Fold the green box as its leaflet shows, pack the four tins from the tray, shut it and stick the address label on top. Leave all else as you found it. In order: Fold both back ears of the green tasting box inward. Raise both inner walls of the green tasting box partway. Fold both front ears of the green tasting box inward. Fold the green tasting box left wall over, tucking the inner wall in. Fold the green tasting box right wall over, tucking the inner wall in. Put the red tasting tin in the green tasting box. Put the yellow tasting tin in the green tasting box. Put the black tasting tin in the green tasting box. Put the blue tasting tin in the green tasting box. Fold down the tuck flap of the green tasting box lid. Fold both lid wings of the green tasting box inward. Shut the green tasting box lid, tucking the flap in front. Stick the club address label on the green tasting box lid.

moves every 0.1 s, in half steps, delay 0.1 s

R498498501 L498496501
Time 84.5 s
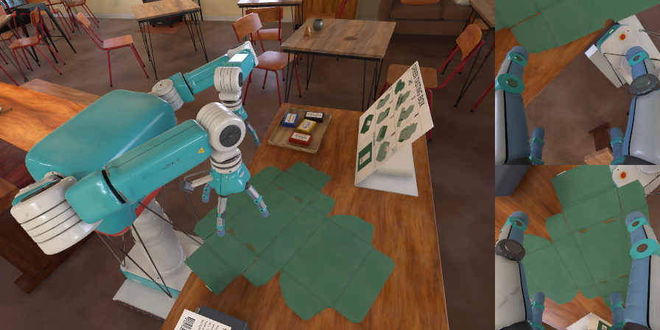C542 R481621352500600500536500593126t500427623i572500623m500572623r428500623e418579320 L478638439500600500465500406126t500573623i573500623m500427623r427500623e487598509

R498492501e503506496 L498492501
R496480502e510512492 L498482501e503500496
R496466502e511508491 L497468499e504494495
R498456501e511496496 L496456500e500480496
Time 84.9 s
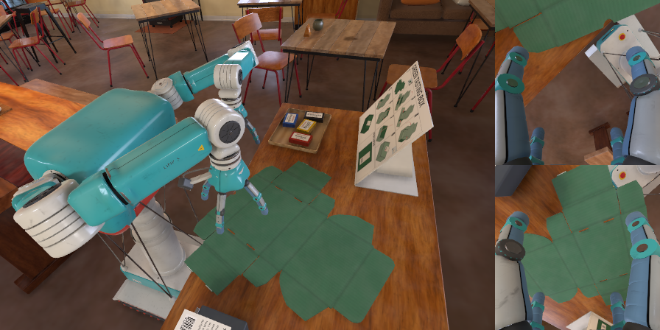C542 R481618352500600500536500593126t500427623i572500623m500572623r428500623e419580319 L478635439500600500465500406126t500573623i573500623m500427623r427500623e487597509

R497446499499500498500e512488500 L496446502499500498500e498470496
R496442500e509484504 L498442501e498466496
R498450501e507480505 L498450501e497468495
R498458501e507478505 L498458501e498470496
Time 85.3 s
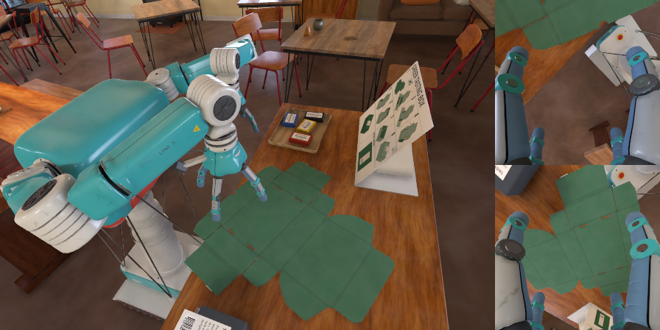C542 R481606352501600500536500593126t500427623i572500623m500572623r428500623e421578319 L478624439501600499465500406126t500573623i573500623m500427623r427500623e486591508

R498456501e506476506 L498456501e496466497
R498462501e505478504 L498462501e497470499
R498464501e505478504 L498464501e499472498
R500460500e506476506 L500460500e498470496
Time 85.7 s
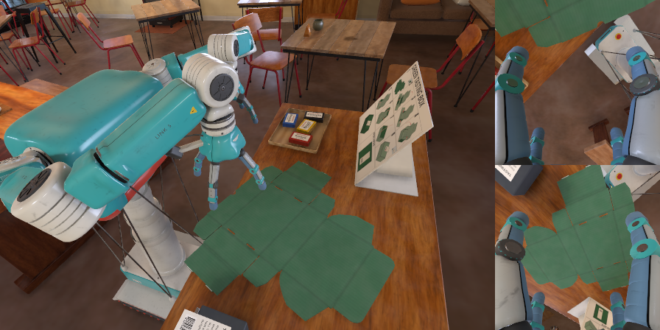C542 R481598352501600499536500593126t500427623i572500623m500572623r428500623e422573320 L478615439501600499465500406126t500573623i573500623m500427623r427500623e486584508

R498460501501500502500e506480506 L498460501e498470496
R498460501e507480505 L498460501e498470496
R500464500e504478503 L498464501501500502500e499470498
R498474501e502478499 L498474501e499478498
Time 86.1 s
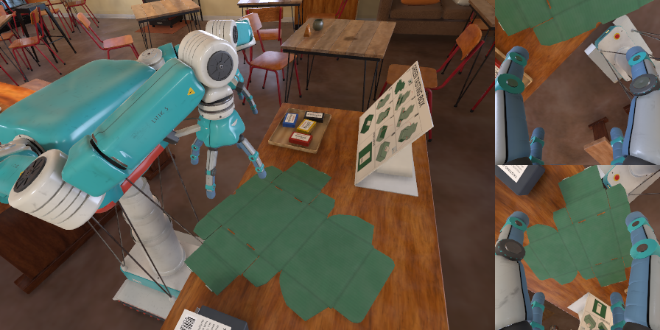C542 R481590352500600500536500593126t500427623i572500623m500572623r428500623e424568322 L478607439501600499465500406126t500573623i573500623m500427623r427500623e485577507

R498488501 Le501494497
hold
hold
L499492498
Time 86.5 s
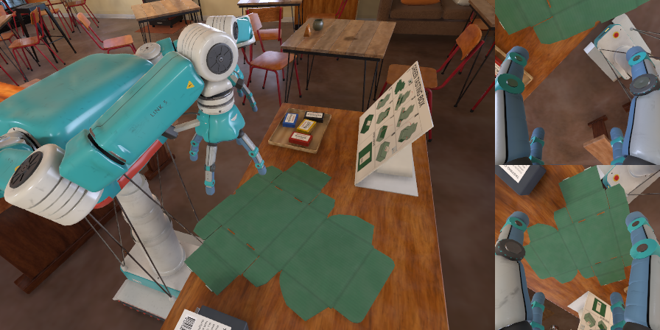C542 R481588352500600500536500593126t500427623i572500623m500572623r428500623e424565321 L478605439500600500465500406126t500573623i573500623m500427623r427500623e486575507

hold
hold
L498498501 B500500504
B500500512
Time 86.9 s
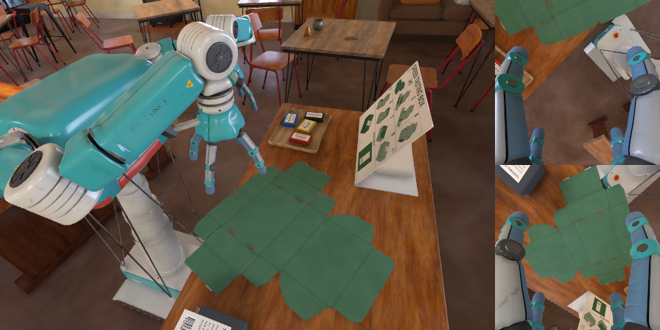C542 R481588352500600500536500593126t500427623i572500623m500572623r428500623e424565322 L478605439500600500465500406126t500573623i573500623m500427623r427500623e486575507

B500500524
R497496504 B500501534
L497496504 B500502542
B500503550
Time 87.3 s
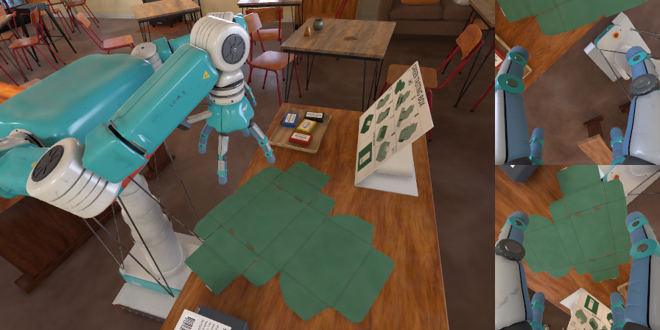C542 R487588360500600500528500596126t500427623i572500623m500572623r428500623e430565324 L477605446500600500472500404126t500573623i573500623m500427623r427500623e481575513

R501498502 B500505558
B500507564
L499498503 B499509568
B499512571
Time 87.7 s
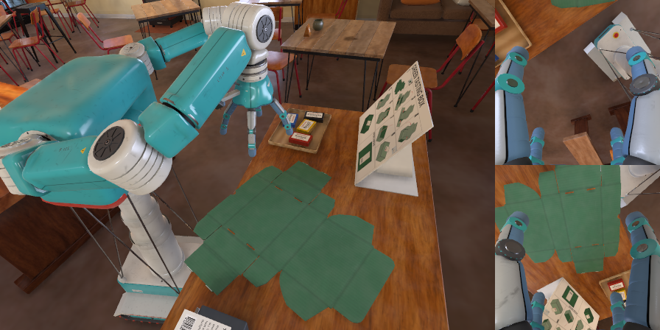C542 R498588380500600500510500599126t500427623i572500623m500572623r428500623e448565334 L472605463500600500491500400126t500573623i573500623m500427623r427500623e464575528

B500515576
R501498502 B501517578
R501498502 B502520577
B504523574
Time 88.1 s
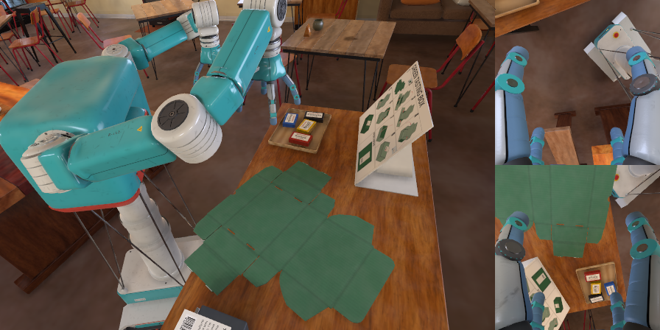C542 R506588407500600500487500599126t500427623i572500623m500572623r428500623e467565350 L461605482500600500514500401126t500573623i573500623m500427623r427500623e439575544

B504525567
L501498502 B504528557
B503530554
B503533547
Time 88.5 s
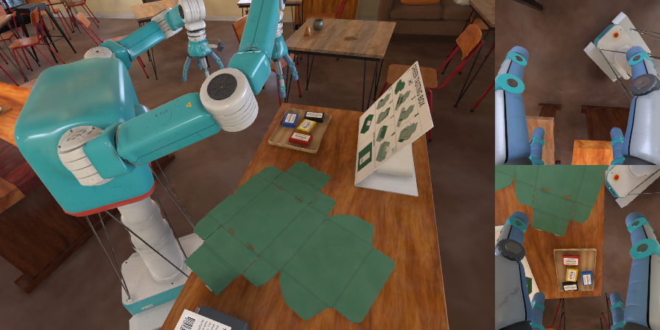C542 R509588435500600500465500594126t500427623i572500623m500572623r428500623e485565372 L448605498500600500536500407126t500573623i573500623m500427623r427500623e412575554

B502535541
B502537533
L501498497 B502538526
B501540516
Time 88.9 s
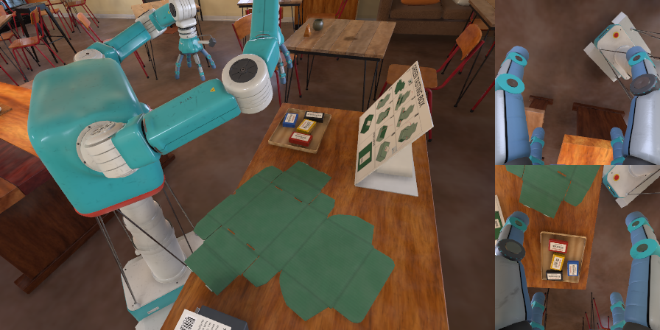C542 R508588453500600500452500588126t500427623i572500623m500572623r428500623e493565388 L440605507500600500549500413126t500573623i573500623m500427623r427500623e395575556

R499498498 B501541502
B504542501
B513542499
B526542489
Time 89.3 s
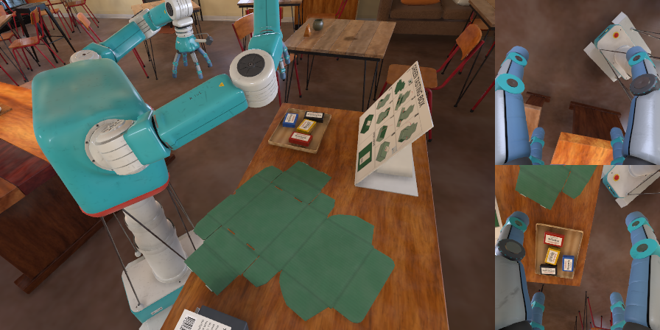C542 R508587459500600500448500585126t500427623i572500623m500572623r428500623e497565395 L437605510500600500553500415126t500573623i573500623m500427623r427500623e389575557

R508502502 B539542487
B549541487
L503498501 B555540487
B557539488
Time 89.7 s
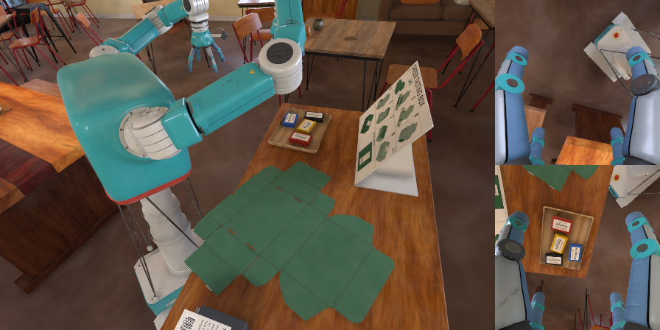C542 R524588473500600500446500584126t500427623i572500623m500572623r428500623e512565407 L452605522500600500555500417126t500573623i573500623m500427623r427500623e399575566

B558539487
B552538486
B544538485
B533538483
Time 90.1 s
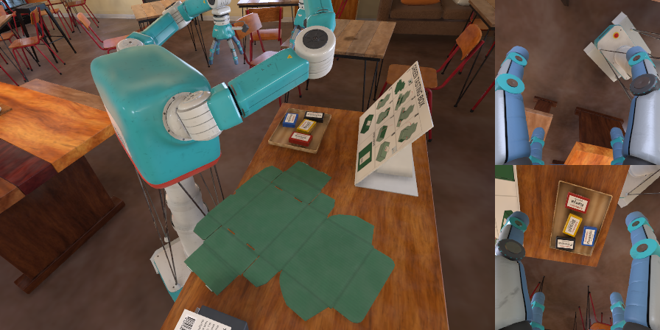C542 R543588490500600500444500583126t500427623i572500623m500572623r428500623e533565423 L470605537500600500557500418126t500573623i573500623m500427623r427500623e416575580

B519538480
L495496496 B507538476
R494494494 B501538470
B499537475
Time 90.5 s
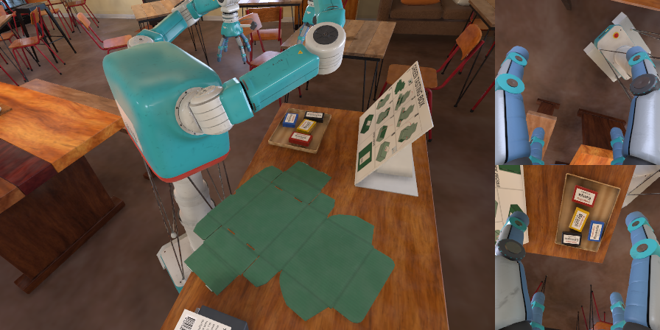C542 R549588490500600500446500584126t500427623i572500623m500572623r428500623e541565428 L478605539500600500555500416126t500573623i573500623m500427623r427500623e425575585

B498535482
B498535473
R498496496 B498533466
B498531464
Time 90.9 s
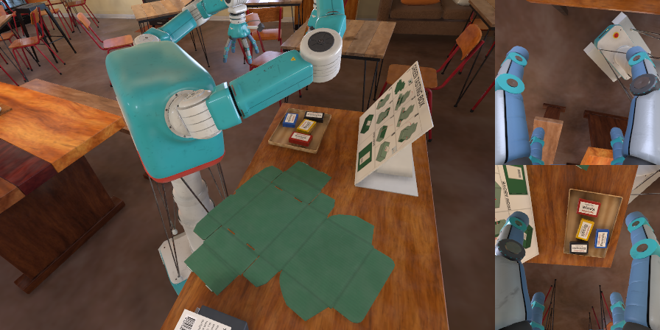C542 R551588478500600500454500589126t500427623i572500623m500572623r428500623e537565417 L484605534500600500547500412126t500573623i573500623m500427623r427500623e437575585

B498530455
R500498500 L500498500 B498528446
R502498495 B499526442
B499524438
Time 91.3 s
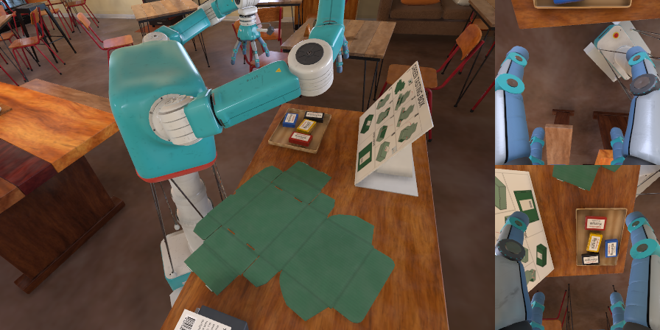C542 R552588459500600500468500595126t500427623i572500623m500572623r428500623e529565402 L494605524500600500533500405126t500573623i573500623m500427623r427500623e455575582

L501498502 B499522429
L501498497 B499519426
B500516427
B501513423
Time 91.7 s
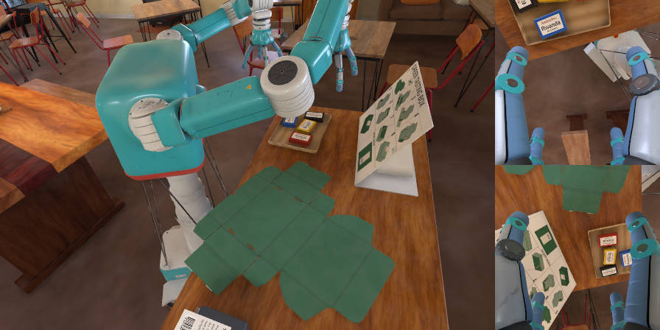C542 R548588432500600500489500599126t500427623i572500623m500572623r428500623e514565382 L506605509500600500512500401126t500573623i573500623m500427623r427500623e479575574

R500498500 L500498500 B501511417
B502508416
B502505420
B503502420
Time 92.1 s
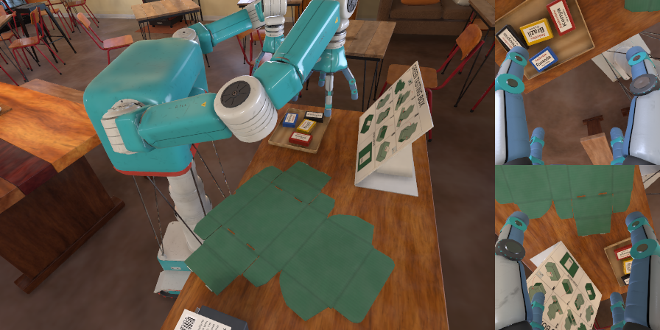C542 R538588405500600500513500599126t500427623i572500623m500572623r428500623e493565364 L515605489500600500488500401126t500573623i573500623m500427623r427500623e504575559

B503500421
B503497424
B503495428
B503492435
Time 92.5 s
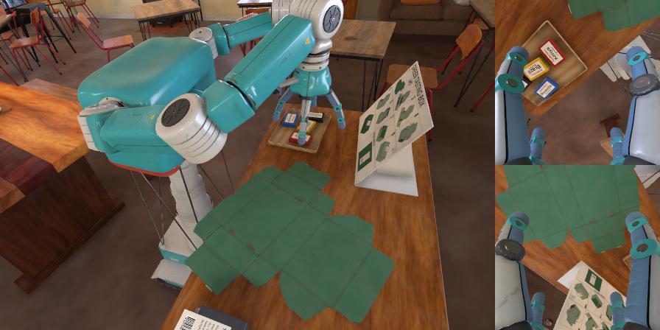C542 R523588380500600500536500593126t500427623i572500623m500572623r428500623e469565351 L521605467500600500465500406126t500573623i573500623m500427623r427500623e526575538

L500498500 B502489441
B501487448
B501485455
B501483459
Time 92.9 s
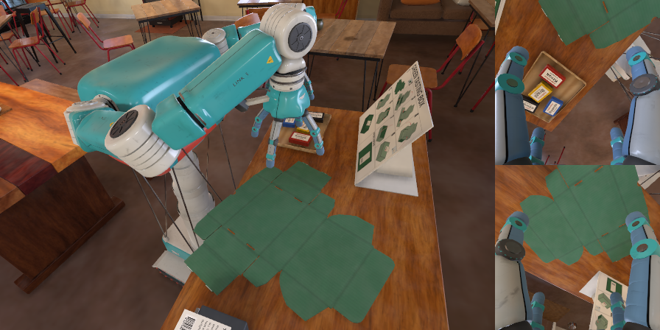C542 R510588364500600500552500586126t500427623i572500623m500572623r428500623e450565345 L522605450500600500449500414126t500573623i573500623m500427623r427500623e541575518

B500481467
B500479472
B501479474
B503478482
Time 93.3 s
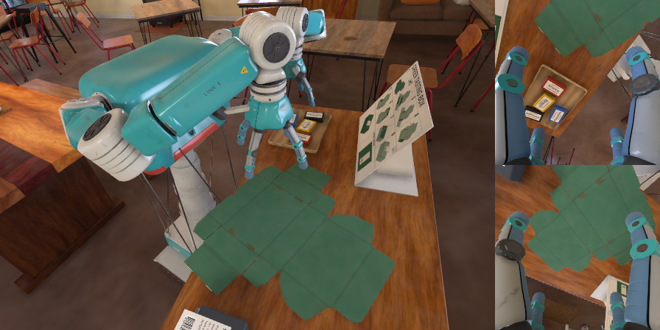C542 R501588358500600500559500580126t500427623i572500623m500572623r428500623e439565343 L522605442500600500441500419126t500573623i573500623m500427623r427500623e546575507

R500498500 L498498501
hold
R500496504
hold
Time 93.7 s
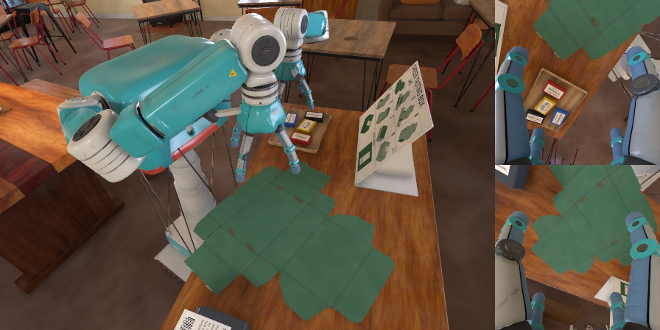C542 R499588356500600500561500579126t500427623i572500623m500572623r428500623e435565343 L521605440500600500440500420126t500573623i573500623m500427623r427500623e548575503

hold
hold
hold
B500500500
